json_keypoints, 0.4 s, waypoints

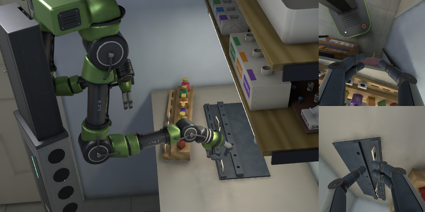R 477 -303 901, 40 6 -91, -77 56 -30, 12, tips 0 -23 146, 12 6 146, -12 6 145. L 329 192 940, 0 0 -100, 37 93 0, 31, tips 0 25 146, 12 -23 147, -12 -24 147. Base. Camera -389 -1303 2108, 41 70 -59, 84 -54 -5
{"right": {"points": [428.4, -310.6, 1010.9, 489.0, -311.8, 906.1, 464.6, -294.0, 896.6], "thumb": [0.0, -22.6, 145.6], "index": [11.5, 6.2, 145.6], "middle": [-11.5, 6.1, 145.4]}, "left": {"points": [329.0, 192.1, 1059.5, 338.3, 215.6, 939.4, 319.5, 167.8, 939.6], "thumb": [0.0, 24.8, 145.6], "index": [11.5, -23.4, 146.8], "middle": [-11.5, -23.9, 146.7]}, "base": [0.0, 0.0, 0.000]}

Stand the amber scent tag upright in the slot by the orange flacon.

{"right": {"points": [428.1, -309.3, 953.6, 488.9, -309.0, 848.9, 464.4, -291.6, 839.5], "index": [11.5, 5.8, 145.0], "middle": [-11.5, 5.6, 144.9]}, "left": {"points": [329.1, 192.1, 1059.4, 338.4, 215.8, 939.4, 319.5, 167.9, 939.5], "thumb": [0.0, 24.7, 145.7], "index": [11.5, -23.0, 146.9], "middle": [-11.5, -24.0, 146.6]}, "base": [0.0, -0.2, 0.000]}
